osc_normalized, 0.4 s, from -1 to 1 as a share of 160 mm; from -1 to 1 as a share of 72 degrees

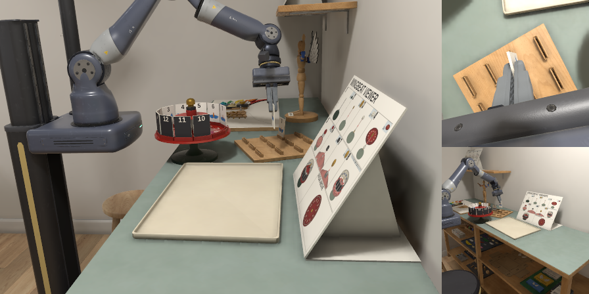R 632 -17 152, 5 -40 -91, -99 -11 -1, 2. Base. Camera 630 -1278 398, -12 95 -28, 99 11 -5

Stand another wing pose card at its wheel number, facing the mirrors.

[-0.581, -0.115, 0.103, 0.001, 0.002, -0.104, 1.00, 0.000, 0.000, 0.000]
